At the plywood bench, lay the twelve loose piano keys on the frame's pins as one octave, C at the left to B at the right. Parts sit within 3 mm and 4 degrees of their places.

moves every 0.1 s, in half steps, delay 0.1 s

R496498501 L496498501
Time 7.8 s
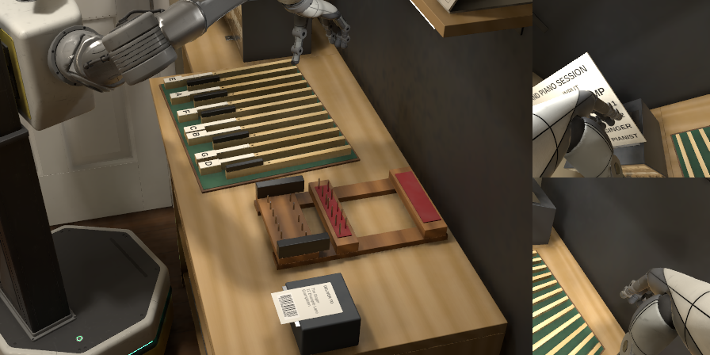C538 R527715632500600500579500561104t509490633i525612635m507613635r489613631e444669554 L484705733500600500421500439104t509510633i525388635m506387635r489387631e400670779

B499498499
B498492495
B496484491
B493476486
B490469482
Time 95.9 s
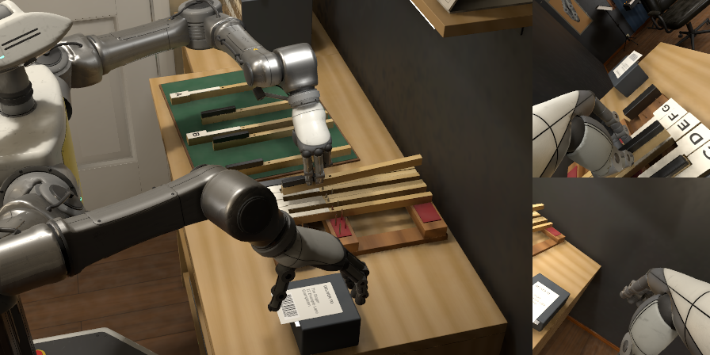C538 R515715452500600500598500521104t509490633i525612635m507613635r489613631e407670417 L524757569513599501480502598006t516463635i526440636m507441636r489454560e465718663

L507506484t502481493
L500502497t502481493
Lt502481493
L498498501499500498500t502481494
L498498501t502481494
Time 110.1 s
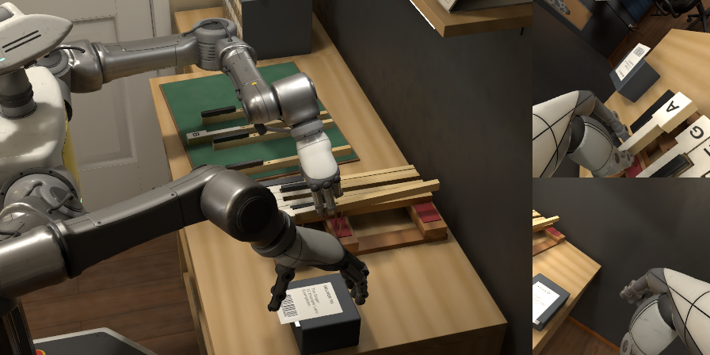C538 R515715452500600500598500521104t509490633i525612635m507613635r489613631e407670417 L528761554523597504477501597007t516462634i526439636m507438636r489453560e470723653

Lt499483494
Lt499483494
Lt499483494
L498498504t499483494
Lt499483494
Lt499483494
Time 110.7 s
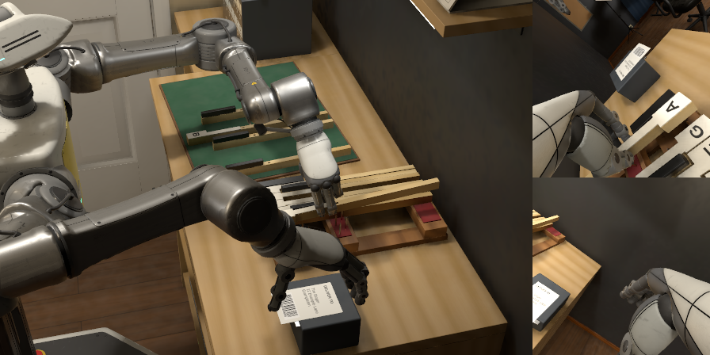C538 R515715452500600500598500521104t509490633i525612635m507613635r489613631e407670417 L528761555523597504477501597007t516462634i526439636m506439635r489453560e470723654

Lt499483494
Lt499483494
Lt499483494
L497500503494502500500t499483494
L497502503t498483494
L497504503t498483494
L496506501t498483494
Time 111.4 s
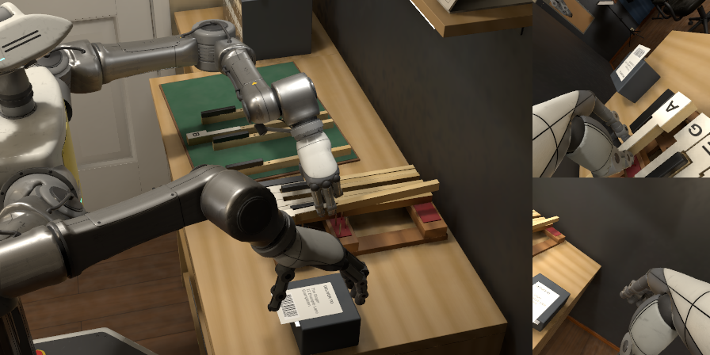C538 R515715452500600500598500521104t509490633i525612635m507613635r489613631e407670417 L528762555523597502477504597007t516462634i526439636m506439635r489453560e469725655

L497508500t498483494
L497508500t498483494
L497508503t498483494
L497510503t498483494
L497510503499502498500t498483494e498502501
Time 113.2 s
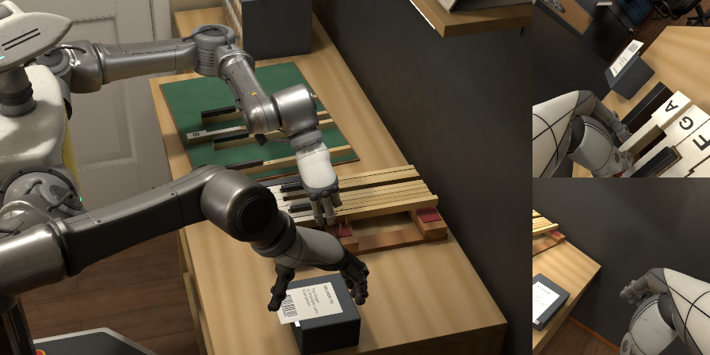C538 R515715452500600500598500521104t509490633i525612635m507613635r489613631e407669417 L528768555524597501478504598010t516464635i526438636m506437636r489453560e469728655

Lt500501500i500499500
Lt499504500i500496500m500496500
Lt499505500i499496500
Lt499506500
Li500499500
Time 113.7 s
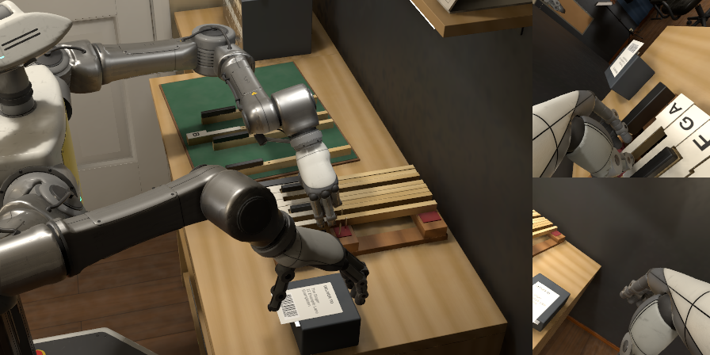C538 R515715452500600500598500521104t509490633i525612635m507613635r489613631e407669417 L528768555524597501478504598016t516465634i525434636m506433636r489453560e469728655

L497492503t499506500
L497478503
L496466514500500503500t499505501
L487458540499498508500t500499501i500499500r500501502
L478460568499496511500t501496501r500503506
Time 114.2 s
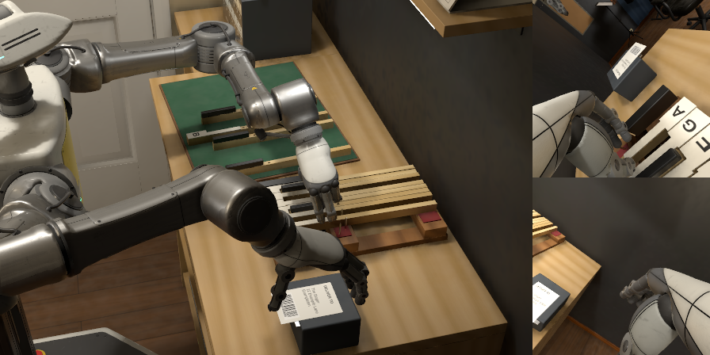C538 R515715452500600500598500521104t509490633i525612635m507613635r489613631e407669417 L527763557522598501478504597022t515472634i526433636m506433636r489453560e468724658

L474478590499496514500t501495500r500503507
L471492600499496517500r500502507
L470500604498496520500r500501505
L471500603499496517500r500500504
L471502603500496516500
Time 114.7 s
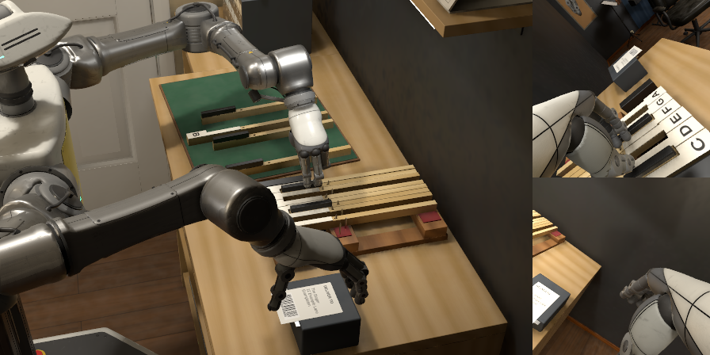C538 R515715452500600500598500521104t509490633i525612635m507613635r489613631e407669417 L520759582508600500474502596018t516467634i526432636m506433636r489457570e456721676

L470506604500496513500e445490559
L468510602501498510500
L467514604501498507500
L468516602
L468518602
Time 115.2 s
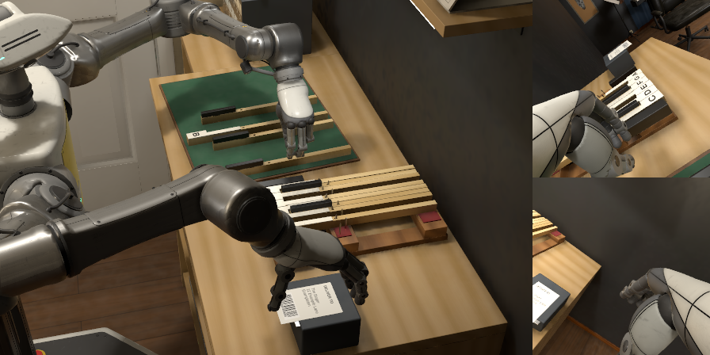C538 R515715452500600500598500521104t509490633i525612635m507613635r489613631e407670417 L512762610501600500471500596018t516467634i526432636m506433636r489456571e439721692

L468520602
L468520602e433494541
L467518601
L469518599
L470518598
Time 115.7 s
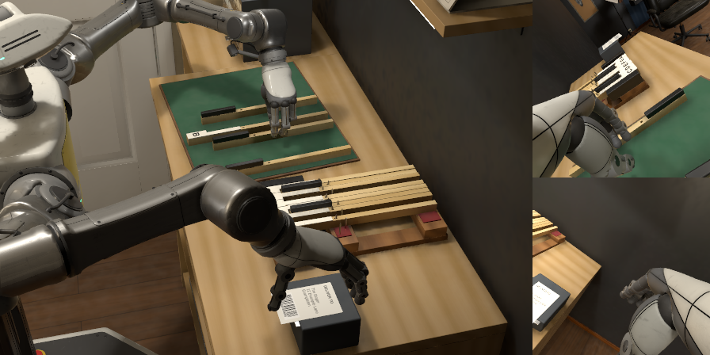C538 R515715452500600500598500521104t509490633i525612635m507613635r489613631e407671417 L503767637500600500471500596018t516467634i526432636m506433636r489456571e420720703

L473516586
L479512562
L488506536
L496502514
L497500503
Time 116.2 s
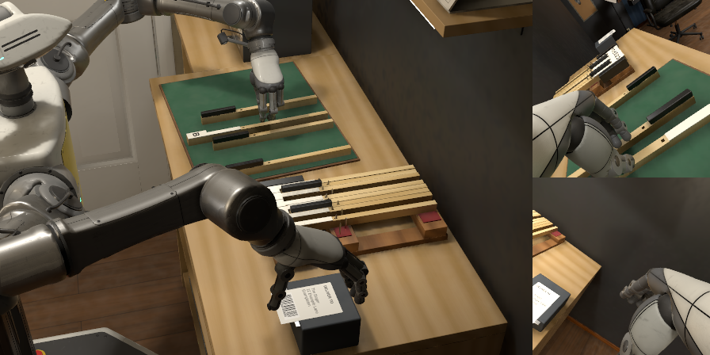C538 R515715453500600500598500521104t509490633i525612635m507613635r489613631e407671417 L498771654500600500471500596018t516467634i526432636m506433636r489456571e412720706

hold
L497498500500500500500
L497504500
L497516500
L499524498
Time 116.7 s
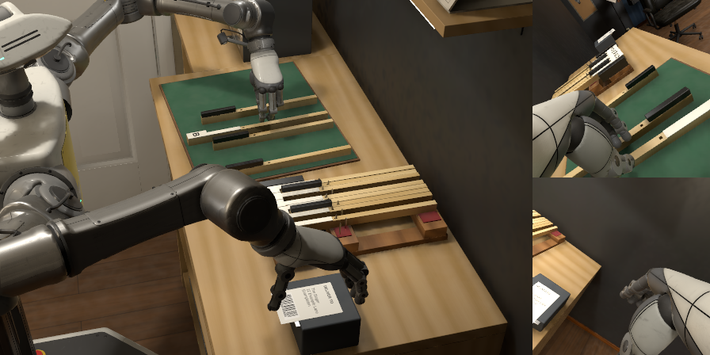C538 R515715453500600500598500521104t509490633i525612635m507613635r489613631e407671417 L498772654500600500471500596018t516467634i526432636m506433636r489456571e411720706

L499528498
L499526498
L497522500e500504500
L497514500
L497506500
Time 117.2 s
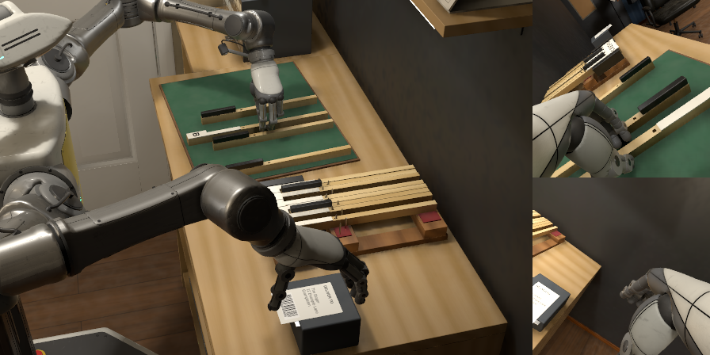C538 R515715453500600500598500521104t509490633i525612635m507613635r489613631e407670417 L498779654500600500471500596017t516467634i526432636m506434635r489456571e412722706

hold
Lm501497501
Lt500497500i500505499m501501500
Lt501495500i500507499m500504500
Lt501495500m500504501
Lt501495500i500505500m500503501
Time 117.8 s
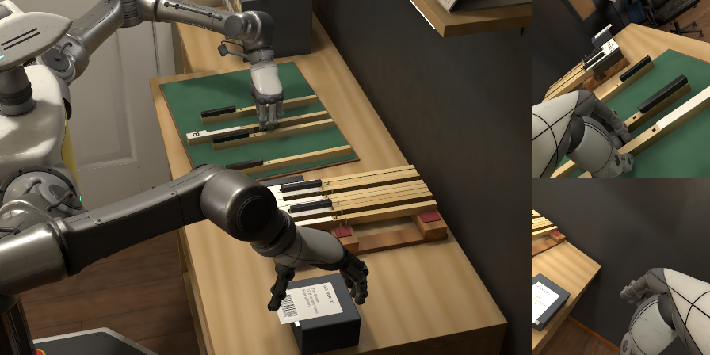C538 R515715452500600500598500521104t509490633i525612635m507613635r489613631e407670417 L498779654500600500471500596011t516464635i526437635m507437635r489456571e411723706

Lt500496499i500501500m500499500
Lt501490497i499503499m500502498r500500498
Lt502484494i498506497m499505497r500500497
Lt502482494i498508497m499507497r500500497
L497496500t502483494i498509497m499508497r500500497
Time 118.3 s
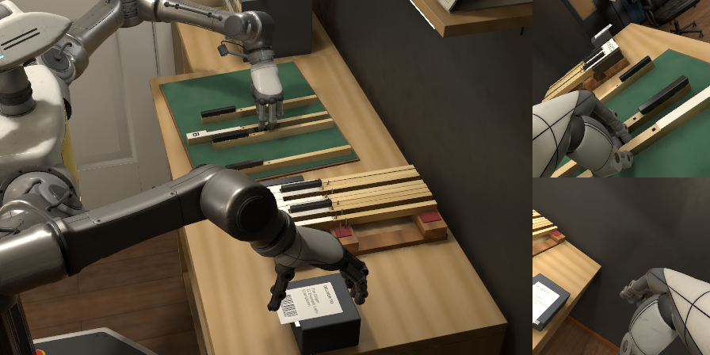C538 R515715452500600500598500521104t509490633i525612635m507613635r489613631e407670417 L498779654500600500471500596008t517462634i525438635m507438635r489456569e411723706

L498484501t501483495m500508497r500500497
L498460501t501484495r500500497
L498432501t501483495r500500497
L501416492t501483494r500499497
L511416473t501483494r500499497
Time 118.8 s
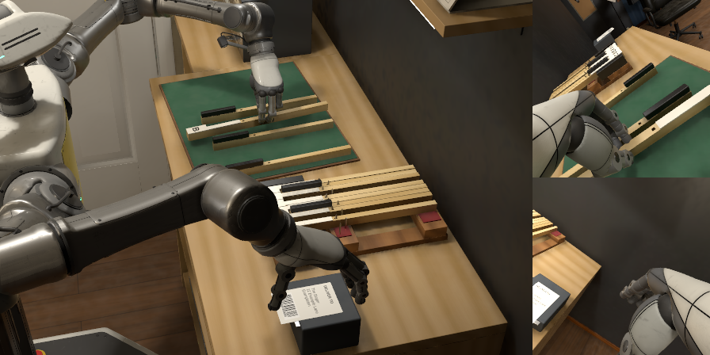C538 R515715453500600500598500521104t509490633i525612635m507613635r489613631e407670417 L498768654500600500471500596007t516462634i525438636m507438635r489456564e412717706

L524436448498502501500t501483494r500499497
L536466425t501484494r500499498e565500474
L545488410499502498500t501484494r500499498e572506468
L545496405t501484494r500498499e577512464
L542498404499502498500t501484494e576514460
